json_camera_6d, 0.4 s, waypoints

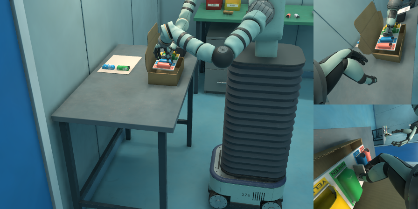R 58 -272 2092, -48 74 48, -15 47 -87, 1, tips 13 32 104, 17 45 106, 4 45 105. L 34 -226 1821, 18 80 57, 66 33 -68, 50, tips 13 -8 105, 18 -71 105, 3 -70 105. Base. Camera 876, -2 -88 -47
{"right": {"position": [0.058, -0.272, 2.092], "rotation": [0.867, 0.485, 0.118, -0.147, 0.474, -0.868], "gripper": 0.001, "thumb": [0.013, 0.032, 0.104], "index": [0.017, 0.045, 0.106], "middle": [0.004, 0.045, 0.105]}, "left": {"position": [0.034, -0.226, 1.821], "rotation": [0.731, -0.496, 0.468, 0.658, 0.333, -0.676], "gripper": 0.050, "thumb": [0.013, -0.008, 0.105], "index": [0.018, -0.071, 0.105], "middle": [0.003, -0.070, 0.105]}, "base": [0.000, 0.000, 0.000]}

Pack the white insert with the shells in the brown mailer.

{"right": {"position": [0.059, -0.273, 2.092], "rotation": [0.866, 0.490, 0.105, -0.161, 0.471, -0.867], "gripper": 0.000, "thumb": [0.016, 0.051, 0.096], "index": [0.016, 0.029, 0.098], "middle": [0.004, 0.039, 0.102]}, "left": {"position": [0.022, -0.239, 1.835], "rotation": [0.971, -0.139, 0.197, 0.238, 0.428, -0.872], "gripper": 0.050, "thumb": [0.013, -0.008, 0.105], "index": [0.018, -0.070, 0.106], "middle": [0.003, -0.071, 0.105]}, "base": [0.000, 0.000, 0.000]}
